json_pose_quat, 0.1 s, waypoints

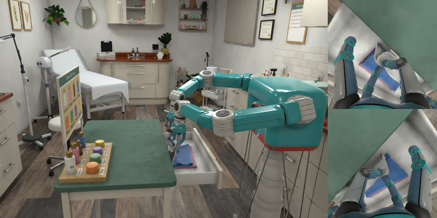R 571 -164 851, 13 2 -99, -98 -12 -13, 1, tips 0 -8 121, 75 0 121, 0 6 119, -83 0 119. L 547 41 851, 12 0 -99, 98 12 12, 0, tips 0 9 119, 76 0 122, 0 -5 119, -76 0 122. Base. Camera 582 1290 1426, 2 -96 -29, -100 -3 2
{"right": {"position": [0.571, -0.164, 0.851], "rotation": [0.050, -0.747, 0.661, -0.041], "gripper": 0.001, "thumb": [0.000, -0.008, 0.121], "index": [0.075, 0.000, 0.121], "middle": [0.000, 0.006, 0.119], "ring": [-0.083, 0.000, 0.119]}, "left": {"position": [0.547, 0.041, 0.851], "rotation": [0.046, 0.662, 0.747, 0.042], "gripper": 0.000, "thumb": [0.000, 0.009, 0.119], "index": [0.076, 0.000, 0.122], "middle": [0.000, -0.005, 0.119], "ring": [-0.076, 0.000, 0.122]}, "base": [0.000, 0.000, 0.000]}

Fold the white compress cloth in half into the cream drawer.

{"right": {"position": [0.537, -0.169, 0.831], "rotation": [0.048, -0.747, 0.662, -0.038], "gripper": 0.000, "thumb": [0.000, 0.011, 0.107], "index": [0.075, 0.000, 0.122], "middle": [0.000, -0.017, 0.101], "ring": [-0.084, 0.000, 0.118]}, "left": {"position": [0.514, 0.036, 0.832], "rotation": [0.043, 0.661, 0.748, 0.038], "thumb": [0.000, -0.006, 0.109], "index": [0.075, 0.000, 0.122], "middle": [0.000, 0.018, 0.100]}}
